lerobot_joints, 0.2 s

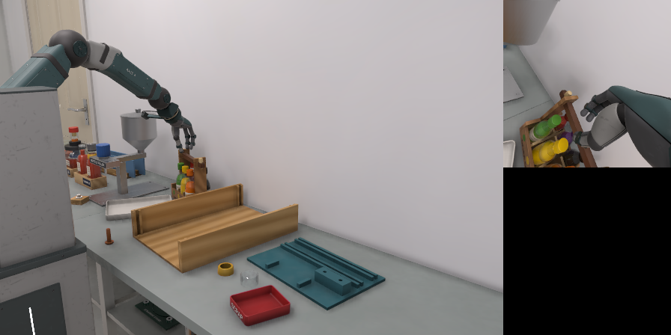R joints 76 43 79 15 -5, 242 -688 211, -3 -10 -99, 31 -95 9, 31, tips 15 24 124, 24 70 125, 6 70 125. Torso joints 642. Base. Camera -1056 205 555, 70 -67 -26, -69 -72 0
{"j1.pos": 76.2, "j2.pos": 43.4, "j3.pos": 78.8, "j4.pos": 15.5, "j5.pos": -5.1, "grip.pos": 32, "thumb_x.pos": 15.1, "thumb_y.pos": 24.1, "thumb_z.pos": 124.2, "index_x.pos": 23.6, "index_y.pos": 70.0, "index_z.pos": 125.4, "middle_x.pos": 6.0, "middle_y.pos": 69.6, "middle_z.pos": 125.2, "t1.pos": 641.8, "forward.pos": 0.0, "left.pos": 0.0, "turn_left.pos": 0.0}

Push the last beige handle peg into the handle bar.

{"j1.pos": 75.4, "j2.pos": 41.5, "j3.pos": 83.7, "j4.pos": 10.1, "j5.pos": -13.5, "grip.pos": 33, "thumb_x.pos": 15.4, "thumb_y.pos": 23.3, "thumb_z.pos": 124.8, "index_x.pos": 23.6, "index_y.pos": 69.9, "index_z.pos": 125.8, "middle_x.pos": 6.0, "middle_y.pos": 70.5, "middle_z.pos": 125.8, "t1.pos": 641.7, "forward.pos": 0.0, "left.pos": 0.0, "turn_left.pos": 0.0}
